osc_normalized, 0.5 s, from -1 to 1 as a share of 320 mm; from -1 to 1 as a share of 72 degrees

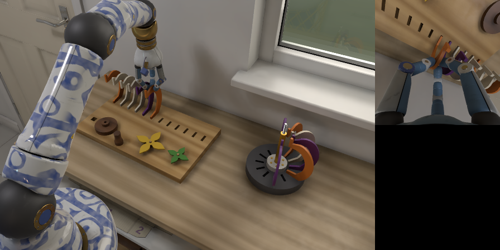R 633 141 144, 2 -1 -100, 1 100 -1, 9, tips 0 -14 147, 9 6 147, -10 7 147. Base. Camera -85 -449 816, 62 39 -68, 52 -85 -2

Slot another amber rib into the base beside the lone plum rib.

[-0.016, -0.068, 0.098, 0.000, -0.001, -0.147, 0.87, 0.000, 0.071, -0.039, -0.067, -0.041, -0.053, 0.079, -0.046, -0.054, 0.000, 0.000, 0.000]
